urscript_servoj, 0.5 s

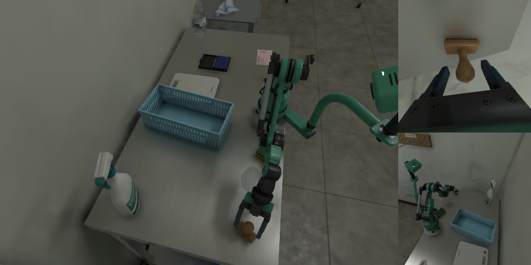R joints -45 41 146 -14 50 21, 344 302 57, 58 33 -74, -49 87 0, 58. Camera 534 414 763, -28 -54 -80, -86 51 -5
servoj([-0.7923, 0.7081, 2.5529, -0.2415, 0.8704, 0.3649])
rq_move(60)

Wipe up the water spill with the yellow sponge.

servoj([-0.7957, 0.6257, 2.5034, -0.2446, 0.8716, 0.3698])
